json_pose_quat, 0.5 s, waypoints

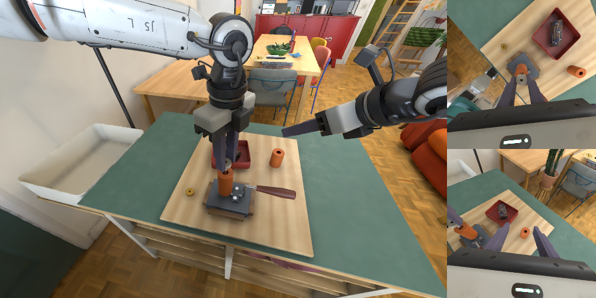R 520 -182 240, 62 33 -71, 48 -88 0, 66. L 427 11 198, 0 0 -100, 78 -62 0, 29. Base. Camera 152 4 505, 72 3 -69, 5 -100 0
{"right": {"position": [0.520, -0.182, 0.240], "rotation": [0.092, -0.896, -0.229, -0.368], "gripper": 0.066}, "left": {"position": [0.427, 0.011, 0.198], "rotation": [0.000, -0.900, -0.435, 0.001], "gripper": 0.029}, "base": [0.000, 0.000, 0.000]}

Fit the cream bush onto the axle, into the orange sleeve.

{"right": {"position": [0.519, -0.182, 0.240]}, "left": {"position": [0.427, 0.011, 0.189], "gripper": 0.017}}
